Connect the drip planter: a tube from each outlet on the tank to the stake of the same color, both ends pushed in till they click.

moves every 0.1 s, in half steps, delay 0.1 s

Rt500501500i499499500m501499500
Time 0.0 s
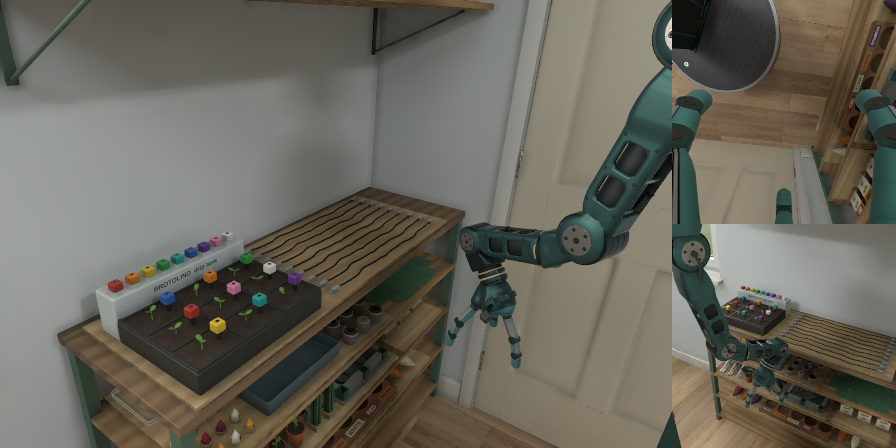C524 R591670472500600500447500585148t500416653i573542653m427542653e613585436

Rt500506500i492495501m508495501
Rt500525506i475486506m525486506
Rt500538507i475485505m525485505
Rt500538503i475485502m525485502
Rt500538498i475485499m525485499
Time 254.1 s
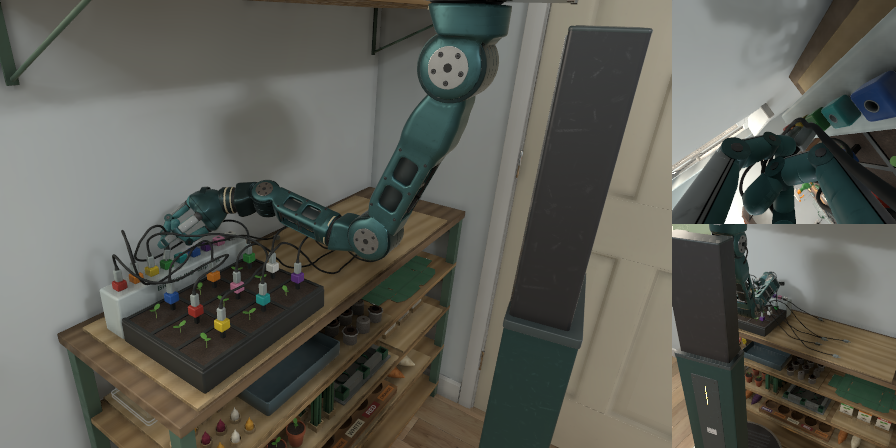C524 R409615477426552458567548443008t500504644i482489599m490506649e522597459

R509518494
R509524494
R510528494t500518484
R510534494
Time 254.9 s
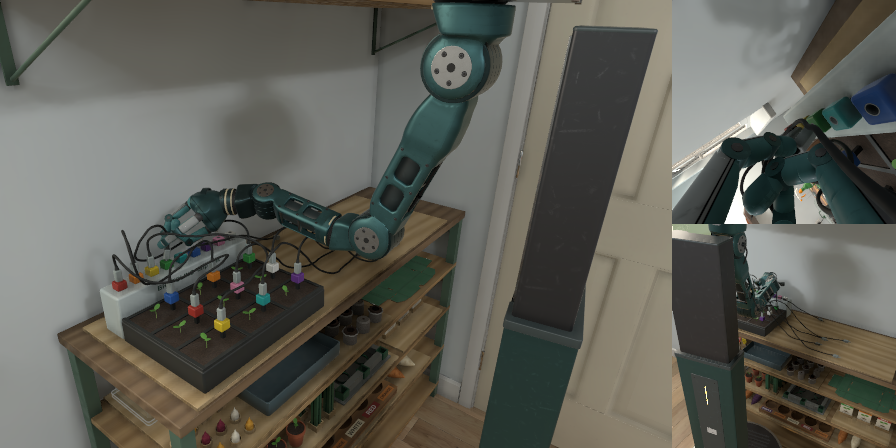C524 R409616477425550457565549442008t500505644i482489599m490506649e521597459

R510556492
R510558492
hold
hold
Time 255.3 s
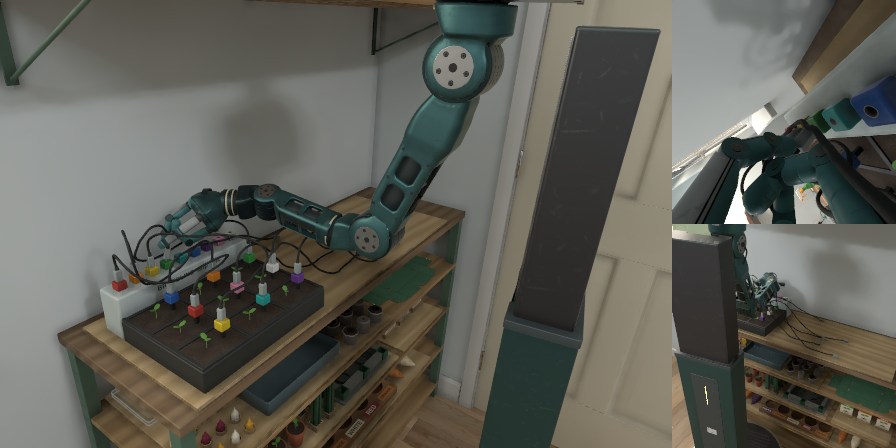C524 R409616477424549457565549442008t500504644i482489599m490506649e521597459

R511556489
R512556487
hold
R513558490
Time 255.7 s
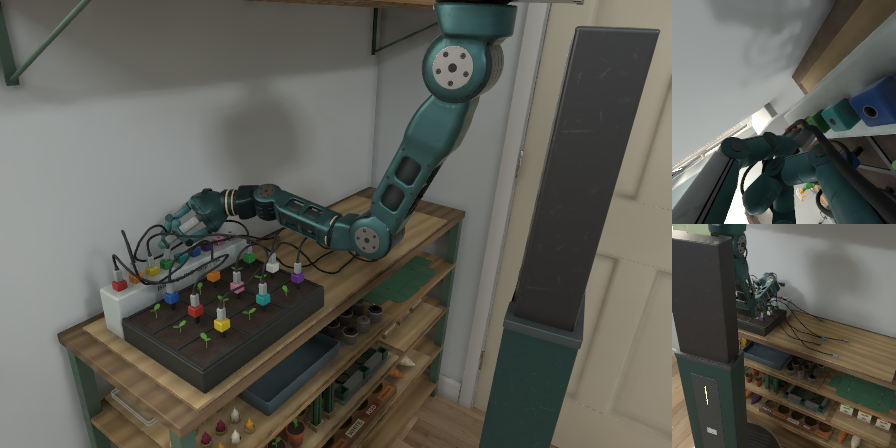C524 R409616477424550458565549442008t500504644i482489599m490506649e521597459

hold
R512558493
R511558495
R509558496
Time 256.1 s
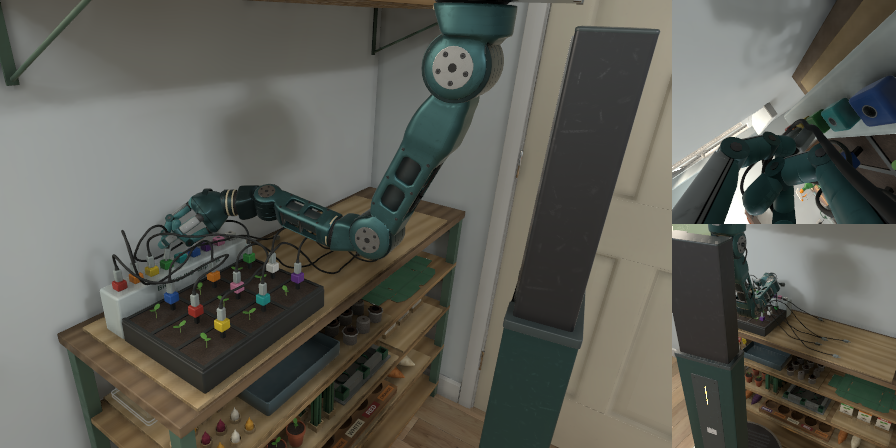C524 R409616478424549457565549442008t500504644i482489599m490506649e521597459

R508556493
R507556491
R506556489
R505556487
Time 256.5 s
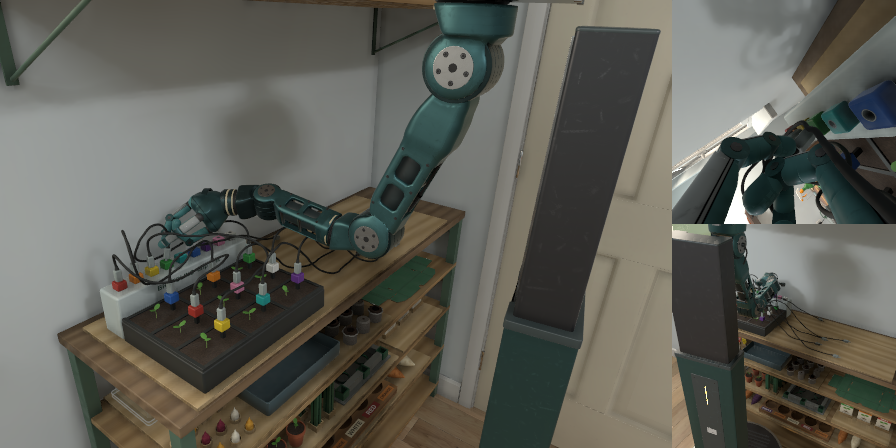C524 R409616478424550457565549442008t500504644i482489599m490506649e521597460

R507556484
hold
R509556485
R510556487
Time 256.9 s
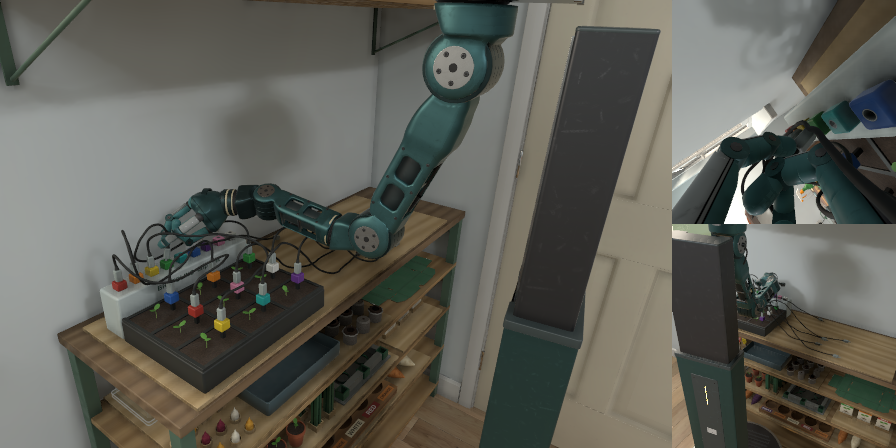C524 R409616478424550458565549442008t500504644i482489599m490506649e521597459

hold
R510556487
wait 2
R511556485
R510558483
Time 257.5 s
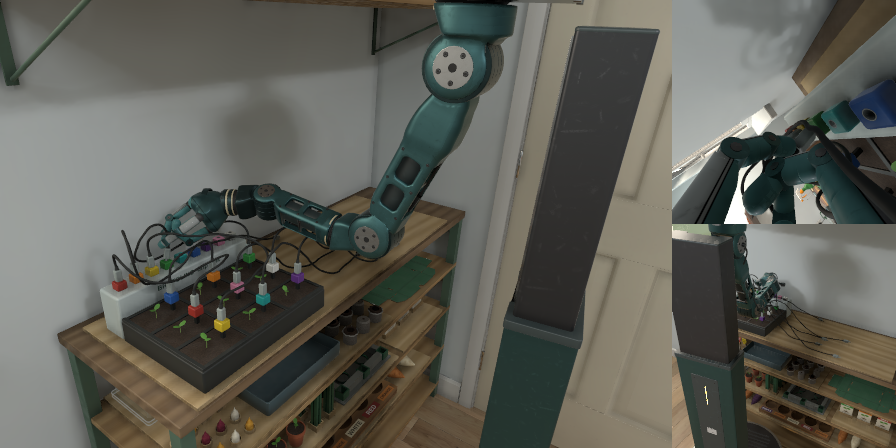C524 R409616478424550458565549442008t500504644i482489599m490506649e521597459

R511558485
R514558486
R514558488
R513558490
R511560491
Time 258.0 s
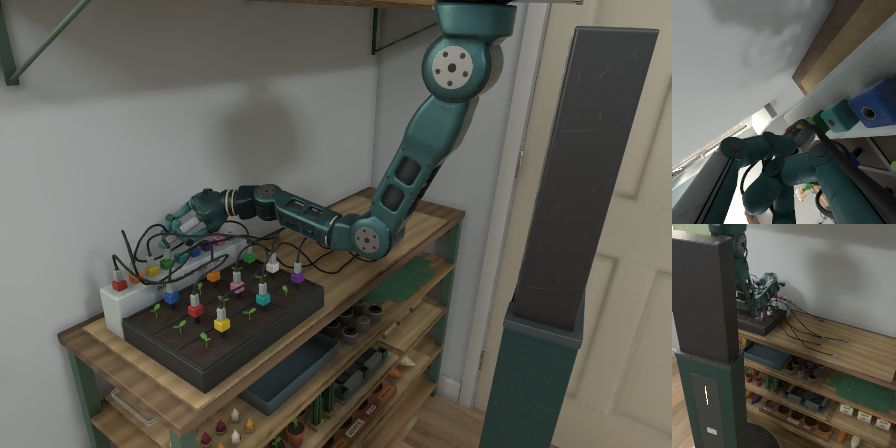C524 R409616478424549458565549442008t500504644i482489599m490506649e521597459

R510558492
R510558492
R507558491
R506558489
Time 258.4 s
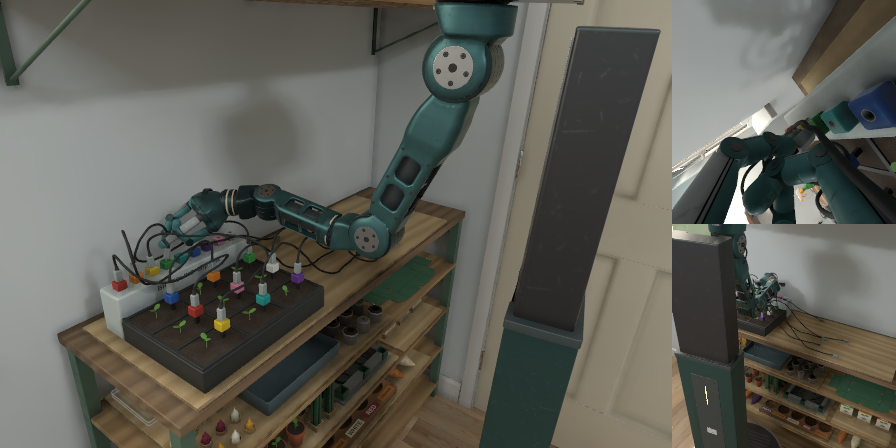C524 R409616478424549457565549442008t500504644i482489599m490506649e521597460

R505558487
R507558484
hold
hold
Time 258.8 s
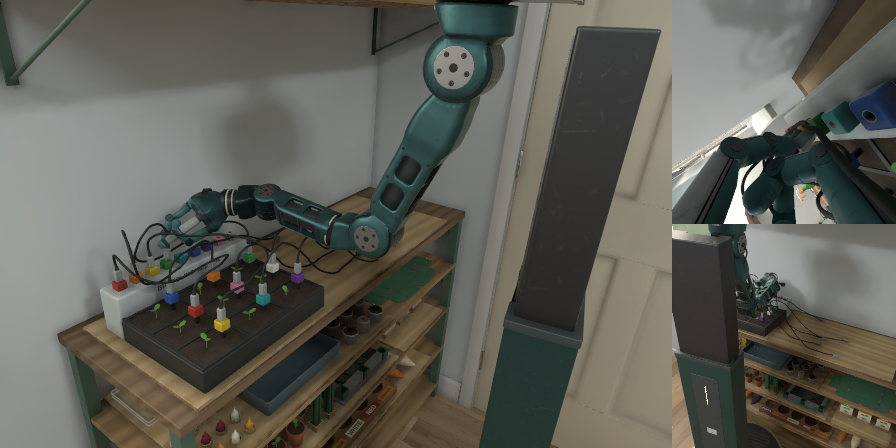C524 R409616478424550458565549442008t500504643i482489599m490506649e521597460

hold
R492506501500500500500
hold
hold
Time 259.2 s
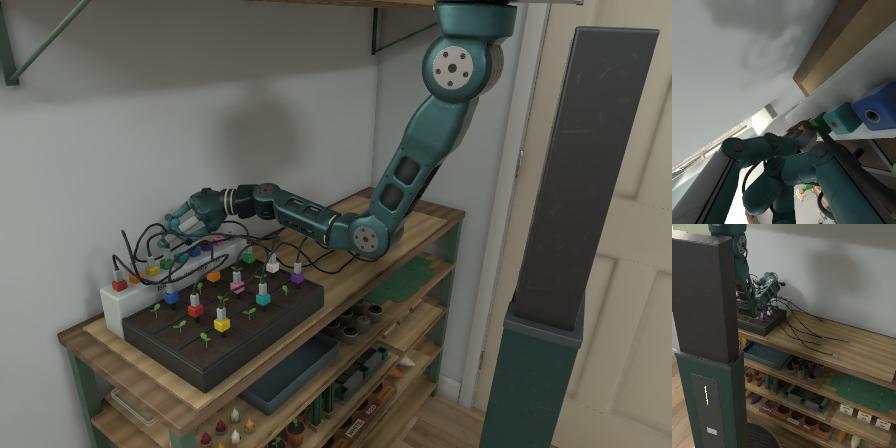C524 R408615478424549458564549441011t500508642i482489599m490506649e520597460

hold
hold
hold
R517514489
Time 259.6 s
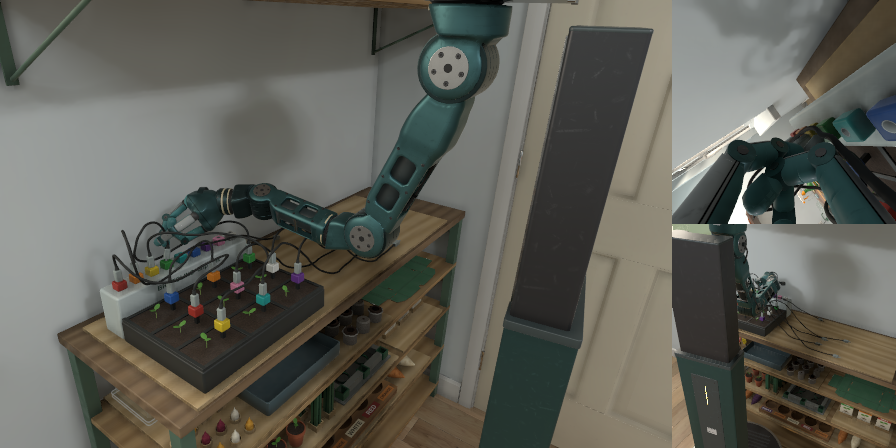C524 R407615479423549458564550441012t500513638i482489599m493504648e520597460

R523514486
R521516487
R519516488
hold
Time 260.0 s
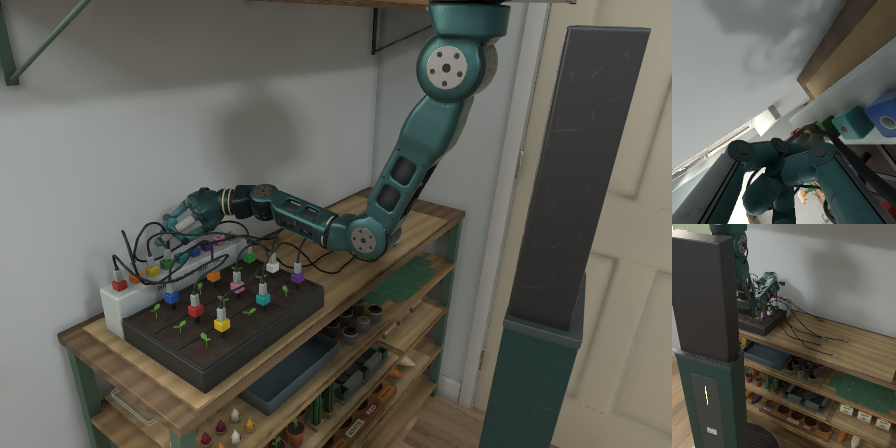C524 R407615478423548459563550441012t500512638i482489598m493504648e521597459

hold
R519510488
R519504488
hold
hold
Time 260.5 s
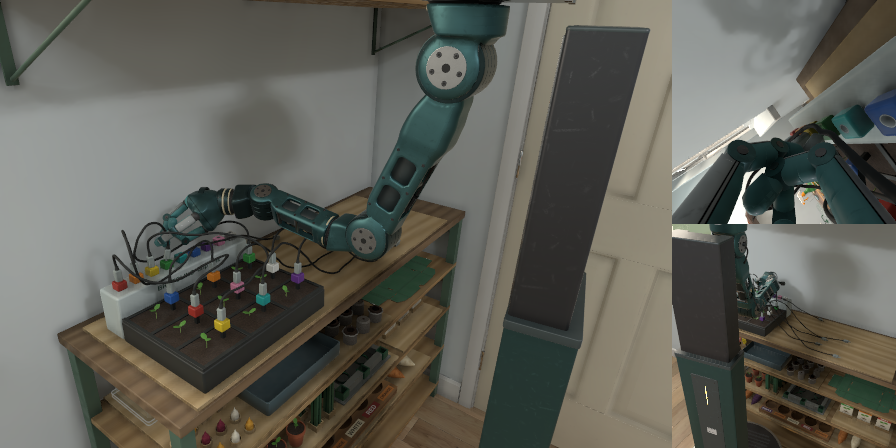C524 R407615478423549459564550441012t500513638i482489598m493504648e521597459

hold
R516506491498498496500
hold
hold
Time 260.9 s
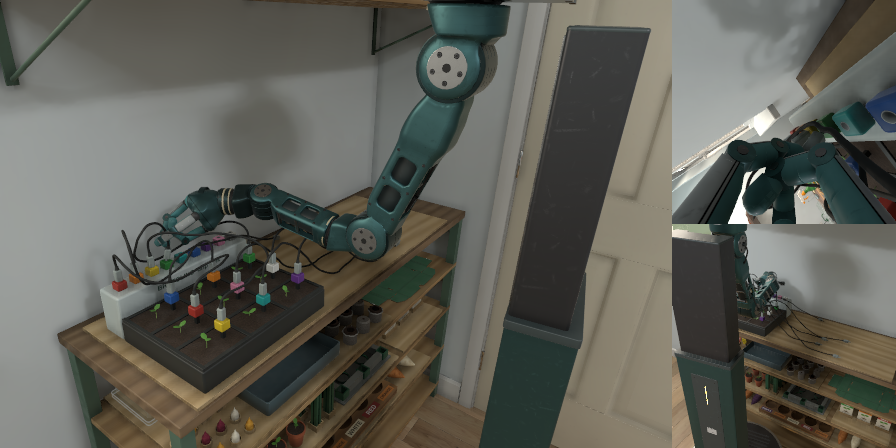C524 R407615478423549458564550441012t500513638i482489598m493504648e521597459

Rt500503501i501500511m505497498
Rt500475517i504502515m493504503
Rt500465519i505503515m490506503
Rt500466516i505503514
